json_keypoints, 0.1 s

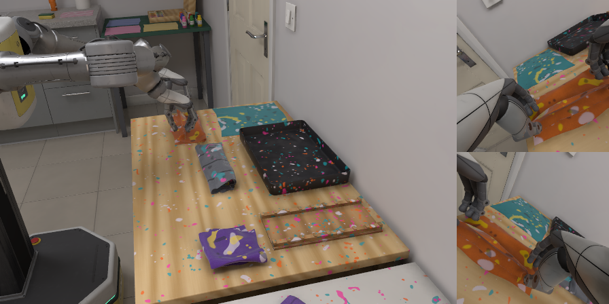R 595 -68 849, -1 2 -100, 100 2 -1, 23, tips 15 31 134, 25 70 135, 7 70 135, -11 71 131. L 604 114 850, -2 -14 -99, -100 -1 2, 22, tips 15 -31 134, 25 -70 135, 7 -70 135, -11 -70 132. Base. Camera 528 -1284 1427, 16 86 -49, 98 -20 -4
{"right": {"points": [597.0, -70.0, 969.3, 573.7, -68.1, 849.7, 616.9, -67.4, 849.1], "thumb": [15.3, 30.8, 134.2], "index": [24.6, 70.2, 135.5], "middle": [6.5, 70.4, 135.4], "ring": [-11.3, 70.9, 131.3]}, "left": {"points": [605.7, 131.3, 968.3, 582.6, 114.2, 849.9, 624.5, 114.7, 849.1], "thumb": [15.4, -31.5, 134.3], "index": [24.8, -69.6, 135.1], "middle": [6.8, -69.6, 135.2], "ring": [-11.1, -70.4, 131.6]}, "base": [0.0, 0.0, 0.000]}

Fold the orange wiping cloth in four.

{"right": {"points": [593.3, -69.5, 981.6, 567.6, -68.3, 861.3, 621.3, -67.5, 861.9], "thumb": [14.3, 23.8, 134.2], "index": [24.6, 77.2, 135.5], "middle": [6.5, 77.4, 135.4], "ring": [-11.3, 77.9, 131.3]}, "left": {"points": [602.6, 131.3, 980.4, 576.7, 114.1, 861.7, 628.4, 114.8, 861.6], "thumb": [14.4, -25.5, 134.3], "index": [24.8, -76.6, 135.1], "middle": [6.8, -76.6, 135.2], "ring": [-11.0, -76.4, 131.6]}, "base": [0.0, 0.1, 0.000]}
